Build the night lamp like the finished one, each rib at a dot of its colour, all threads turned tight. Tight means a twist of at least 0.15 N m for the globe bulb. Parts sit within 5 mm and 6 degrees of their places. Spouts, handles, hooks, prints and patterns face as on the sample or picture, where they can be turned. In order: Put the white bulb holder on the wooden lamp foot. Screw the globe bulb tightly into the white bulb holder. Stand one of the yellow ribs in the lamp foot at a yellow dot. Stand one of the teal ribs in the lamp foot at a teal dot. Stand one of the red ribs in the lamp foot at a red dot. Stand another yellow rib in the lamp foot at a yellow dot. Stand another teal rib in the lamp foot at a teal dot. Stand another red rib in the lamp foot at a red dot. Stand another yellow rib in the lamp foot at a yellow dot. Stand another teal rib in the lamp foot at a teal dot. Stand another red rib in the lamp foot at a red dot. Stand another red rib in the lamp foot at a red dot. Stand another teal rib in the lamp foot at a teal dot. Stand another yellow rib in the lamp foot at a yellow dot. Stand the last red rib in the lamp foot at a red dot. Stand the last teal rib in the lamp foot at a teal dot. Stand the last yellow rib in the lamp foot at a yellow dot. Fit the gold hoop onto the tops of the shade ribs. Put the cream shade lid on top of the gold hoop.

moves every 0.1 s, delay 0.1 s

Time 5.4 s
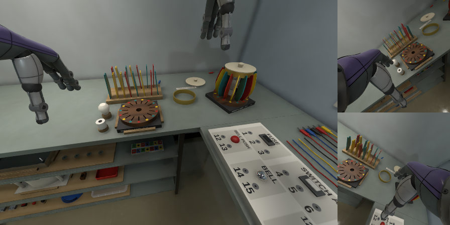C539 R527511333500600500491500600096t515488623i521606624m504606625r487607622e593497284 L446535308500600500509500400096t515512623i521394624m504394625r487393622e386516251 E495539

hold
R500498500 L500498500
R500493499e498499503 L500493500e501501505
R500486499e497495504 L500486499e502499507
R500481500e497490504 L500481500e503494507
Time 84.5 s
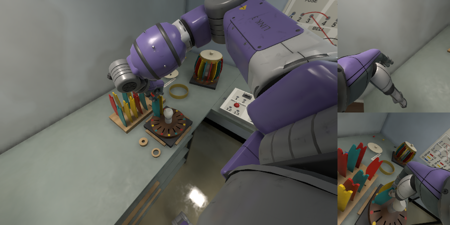C549 R487596355506600508558490581000t515539624i516556626m507545563r490543556e535517338 L387534262500600500565500424096t515512623i521394624m504394625r487393622e391528182 E459549

R498476502t500497500i499504500
R494469506500501500500
R486474514500502499500t500497500m500501503r500498504e490485496
R478483522501503499500i500501500m500500505r500499505
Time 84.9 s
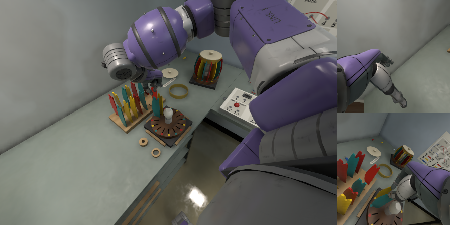C549 R485586357505600508559490580001t515536624i516559625m507545563r490543556e537513338 L387534262500600500565500424096t515512623i521394624m504394625r487393622e391528182 E459549

R469491531501504500500m500497506r500499505
R464499536501505500500m499499506r500499505
R460500539502505500500m499501504r500499504
R460501539502505500500m500501504r500499504e449515487
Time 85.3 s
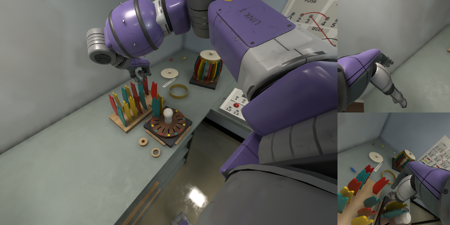C549 R471583371507599508564489576002t515534624i516560625m506543570r490541563e524513336 L387535262500600500565500424096t515512623i521394624m504394625r487393622e391528182 E459549

R464502536502505500500m500500503e449518483
R469504530502504500500e452523480
R478510522502502500500
R486516514502501500500
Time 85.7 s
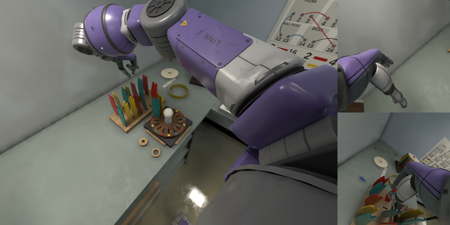C549 R457584385508599509569488571002t515534624i516560625m506544574r490541566e503521329 L387535262500600500565500424096t515512623i521394624m504394625r487393622e391528182 E459549

R493523508
R498527503
R500527500
R500523500t500502500i500498500
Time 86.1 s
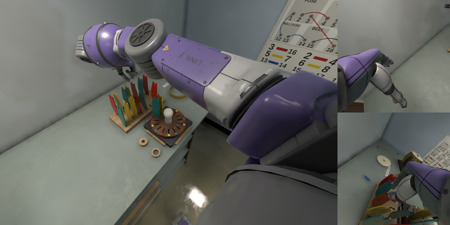C549 R454594388509599510569487571002t515534624i516560625m506544574r490541566e494531324 L387535262500600500565500424096t515512623i521394624m504394625r487393622e391528182 E459549

R500517500t500505500i500495500
R500510500
R500505500t500504500i501495500
Rt500504500i501495500
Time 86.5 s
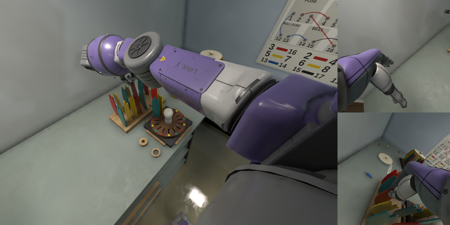C549 R454600388508599510569487571000t515538624i516556626m506544574r490541566e492536322 L387535262500600500565500424096t515512623i521394624m504394625r487393622e391528182 E459549

Rt500504499i501495499
Rt501512495i502487494m500500498r500500498
R500500500t502520491i503480490m500500497r500500497
R500495500t503522490i504479489m500500497
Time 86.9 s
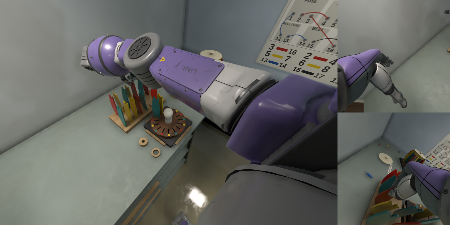C549 R454600388508599510569487571000t515540624i516553625m506544573r490541565e492537322 L387535262500600500565500424096t515512623i521394624m504394625r487393622e391528182 E459549

R500487500i503479490m500500497r500500497
R500473499m500500497r500500497
R499461498m500500497
R500452498m500500497r500501497e507466506
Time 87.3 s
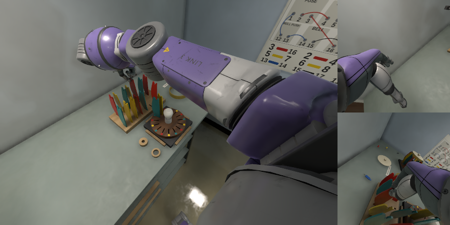C549 R454592388508599511569486571000t515541624i517554625m506544569r490541561e494532324 L387535262500600500565500424096t515512623i521394624m504394625r487393622e391528182 E459549

R500446497
R504443492499498500500m500500497r500501497
R509444485499494500500
R517449477499490500500m500500497r500501498
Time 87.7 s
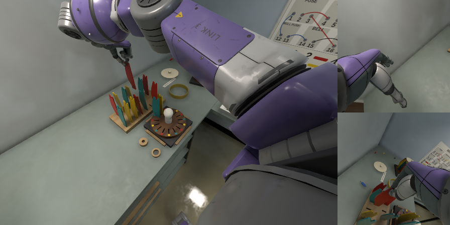C549 R455568385508599510567487573000t515541624i517554625m506544565r490542558e499517326 L387535262500600500565500424096t515512623i521394624m504394625r487393622e391528182 E459549

R522459469498487500500e550459510
R527467463498485500500
R531478458498482500500
R533487456498481500500
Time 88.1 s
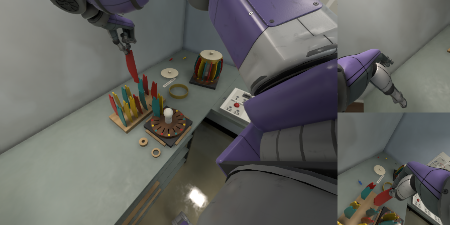C549 R465551371505599511551488585000t515541624i517554625m506544563r490543556e521499331 L387534262500600500565500424096t515512623i521394624m504394625r487393622e391528182 E459549

R534496456498481500500e552491501
R530504460498482499500
R522512469498486499500
R514523480498491499500
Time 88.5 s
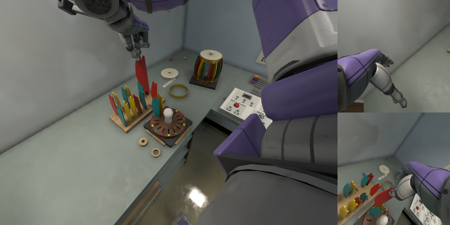C549 R478550353503599511526489596000t515541624i517554625m506544563r490543556e543495332 L387534262500600500565500424096t515512623i521394624m504394625r487393622e391528182 E459549

R507534491498496500500t504520492m500501499
R503541497e498515506
R501545499e491515506
R500544499
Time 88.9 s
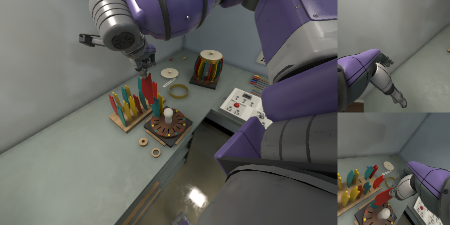C549 R481565349502600509520490597000t515541624i517554625m506545562r490543556e548501334 L387534262500600500565500424096t515512623i521394624m504394625r487393622e391528182 E459549

R500539499
R500530500
R500520500
R500511500
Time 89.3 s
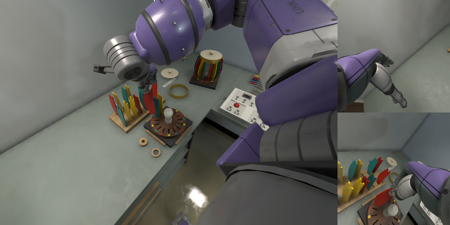C549 R481580349502600509520491598000t515541624i517554625m506545562r490543556e544508337 L387534262500600500565500424096t515512623i521394624m504394625r487393622e391528182 E459549

hold
hold
hold
hold
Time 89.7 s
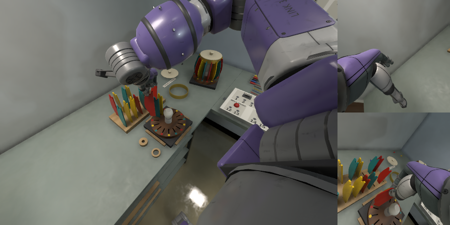C549 R481582349502600509520491597000t515541624i517554625m506545562r490543556e543509337 L387534262500600500565500424096t515512623i521394624m504394625r487393622e391528182 E459549

hold
R502501500t505520491
R504504500500499499500
R506507499
R507509499
R506510499
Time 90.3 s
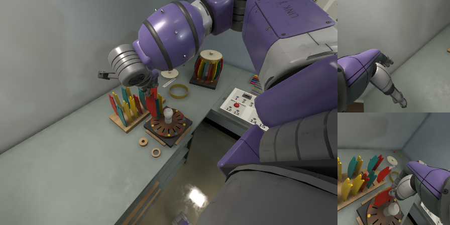C549 R483584349503600509519490598000t516541624i517554625m506545562r490543556e545510337 L387534262500600500565500424096t515512623i521394624m504394625r487393622e391528182 E459549

R504510500e502502501
R502510500e500502501
R500510500e498503501
R500509500
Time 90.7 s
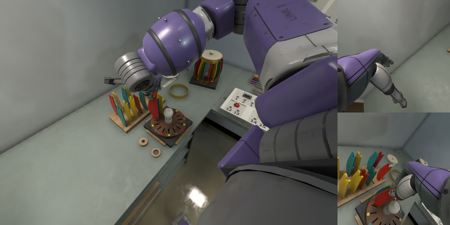C549 R485588349503600509519491598000t516541624i517554625m506545562r490543556e545512337 L387534262500600500565500424096t515512623i521394624m504394625r487393622e391528182 E459549

R500509500
R500508500
R500504500
hold
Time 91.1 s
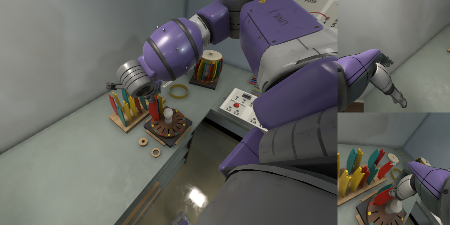C549 R485592349503600509519490598000t516541624i517554625m506545562r490543556e544514338 L387535262500600500565500424096t515512623i521394624m504394625r487393622e391528182 E459549

R500502500
hold
hold
R501502500t505521491i504478489
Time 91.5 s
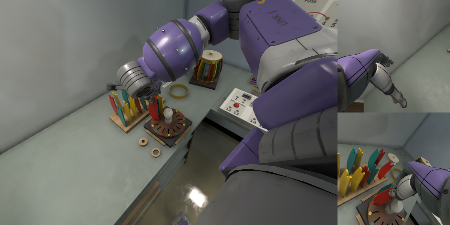C549 R485592349503600509519490598000t516541624i517554625m506545562r490543556e544514338 L387535262500600500565500424096t515512623i521394624m504394625r487393622e391528182 E459549

R501504500
R500507500
R500510500t505522490i504477489e500509502
R501511500e501513502
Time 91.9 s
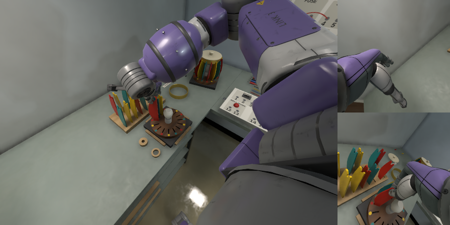C549 R484593349502600509519490598000t516541624i516553625m506545562r490543556e543515338 L387535262500600500565500424096t515512623i521394624m504394625r487393622e391528182 E459549

R501512500500500500500e502512502
R501509500
R501507500
R501506500
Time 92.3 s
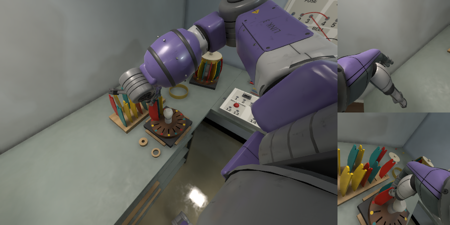C549 R484597349502599510519490598000t516541623i518554625m506545562r490543556e544519339 L387535262500600500565500424096t515512623i521394624m504394625r487393622e391528182 E459549

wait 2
R501504499t502511496i501487495
R501503499t500499500i500499500
R501502500i500501500
R501500500t500499500i500501500
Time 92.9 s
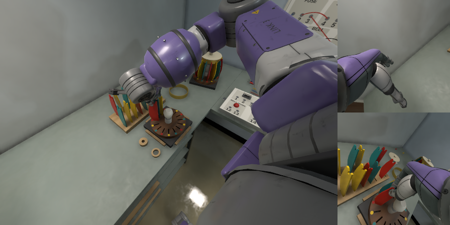C549 R485597349502600510519490598000t516540624i517555626m506545562r490543556e544519339 L387535262500600500565500424096t515512623i521394624m504394625r487393622e391528182 E459549

R501495500t500499500i500502500
R500487500t500498500i500502500
R497477501500501500500t500497499i500503499
R492470501499504500500t501498500i500502500
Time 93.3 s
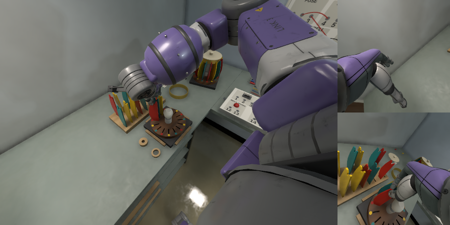C549 R485593349502600509519490598000t515538624i517557626m506545562r490543556e545518339 L387535262500600500565500424096t515512623i521394624m504394625r487393622e391528182 E459549

R482474503499510500500t500498501i499502500m500500502r500499504
R471482505498515501500t500498501m500499507r500498506e464491498
R458491507497521501500m500499505r500498507e446496495
R451497508497526501500t499498500i499500500m500499507r500499505e437503491
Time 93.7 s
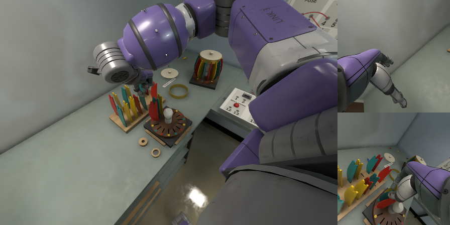C549 R475583350503600507536493593001t516535624i517560626m506544567r490541561e537513338 L387534262500600500565500424096t515512623i521394624m504394625r487393622e391528182 E459549

R452502507497526502500m500500505r500500504
R460506506498521502500m500500505r500500502
R472511505499515502500
R484517503500509501500m500500502
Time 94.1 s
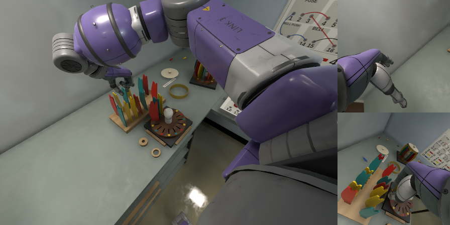C549 R456584353502600501566498575003t515534624i516560626m506544573r490541565e512517333 L387534262500600500565500424096t515512623i521394624m504394625r487393622e391528182 E459549

R493523502500505501500
R498526501
R500525501
R501521501t500502500i500497500
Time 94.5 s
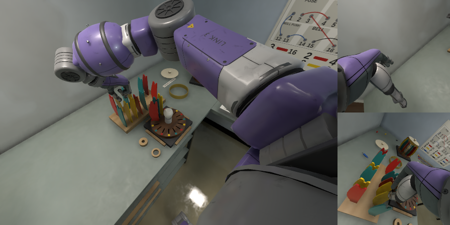C549 R453594353502600500571499571003t515534624i516560626m506544574r490540566e506524331 L387534262500600500565500424096t515512623i521394624m504394625r487393622e391528182 E459549

R501515501t500504500i500494500
R500510500t500504500
Rt500504500i501494499
R500501500t500504500i501495499
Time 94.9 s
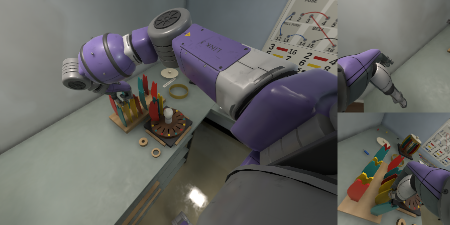C549 R453600354501600501571499571000t515537624i516555626m506544574r490540566e505528331 L387534262500600500565500424096t515512623i521394624m504394625r487393622e391528182 E459549

Rt501503499
Rt501511495i502488495m500500498r500500498
R500499500t502519492i504480491m500500497r500500497e499496499
R500494500t502522491i504478490m500500497
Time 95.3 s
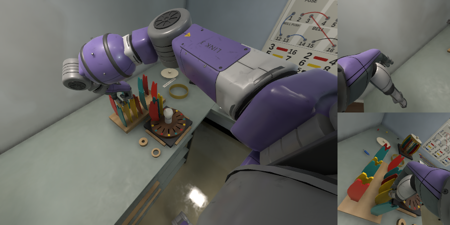C549 R453600354501600501571499571000t515538624i517552625m506544573r490541564e505528331 L387534262500600500565500424096t515512623i521394624m504394625r487393622e391528182 E459549

R500487500i504480490m500500497r500500497
R502476501m500500497r500500497
R503463502500499500500i504479490m500500497
R507452501501495500500m500500497r500501497e514470504
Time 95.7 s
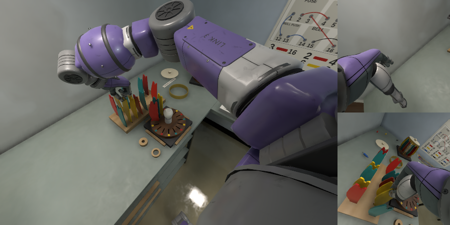C549 R453592354501600501571499571000t515539624i517552625m506544569r490541561e506524331 L387535262500600500565500424096t515512623i521394624m504394625r487393622e391528182 E459549

R512448497501490499500e521460503
R520445493501482499500t503520491m500500497r500501497e534454503
R527445489501475498500e545458503
R532451486502470498500m500500497r500501498e555467503
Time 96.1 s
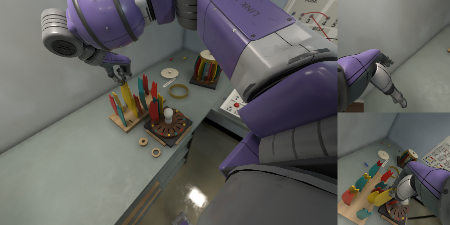C549 R460569352502600503554496584000t515539624i517552625m506544566r490542557e516508333 L387534262500600500565500424096t515512623i521394624m504394625r487393622e391528182 E459549

R533460484502467498500e560478501
R533472482502465499500e564490500
R533483482502465499500m500501499e565500498
R527498484502471499500
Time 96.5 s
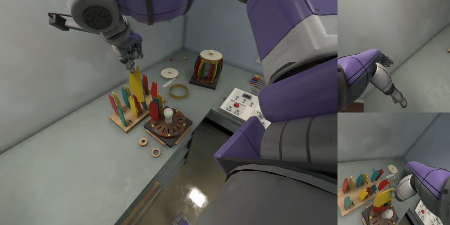C549 R474553345500600508507492599000t515539623i517552625m506544564r490543556e542498333 L387535262500600500565500424096t515512623i521394624m504394625r487393622e391528182 E459549

R521511487501478500500
R512522493500487500500
R506533497500494500500
R502540499500498500500
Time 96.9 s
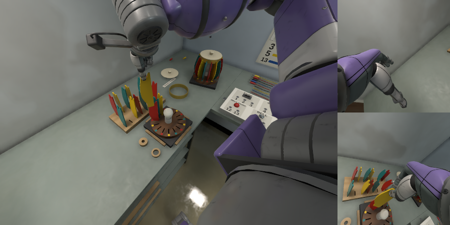C549 R482559341498600510479490597000t515539623i517552625m506545563r490543556e560503333 L387534262500600500565500424096t515512623i521394624m504394625r487393622e391528182 E459549

R501542500
R500540500
R500534500
R500524500
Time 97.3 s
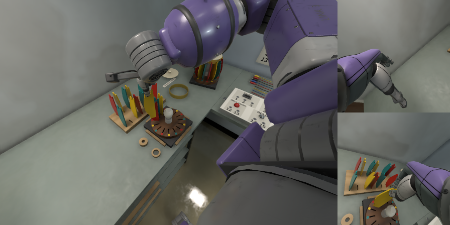C549 R483577340498600510478490597000t515540623i517552625m506545563r490543556e559511335 L387534262500600500565500424096t515512623i521394624m504394625r487393622e391528182 E459549

R500514500
R500507500
hold
hold
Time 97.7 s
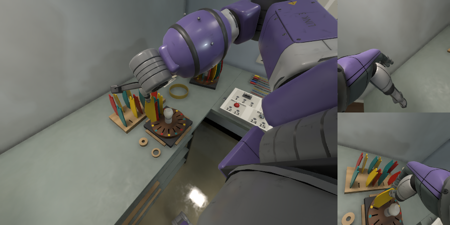C549 R483582340498600510478490597000t515540623i517552625m506545563r490543556e557515336 L387534262500600500565500424096t515512623i521394624m504394625r487393622e391528182 E459549

Rt504520492r500501500
hold
hold
R502502502
R504504503
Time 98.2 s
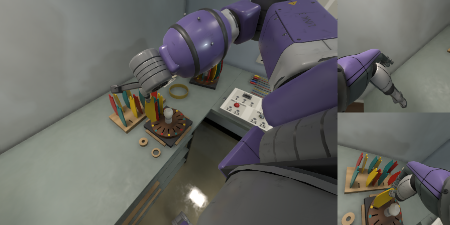C549 R483582340498600510478490597000t515539624i517552625m506545563r490543556e558515336 L387534262500600500565500424096t515512623i521394624m504394625r487393622e391528182 E459549

R506508504
R506511505
R505512503500501500500e502503500
R502512501
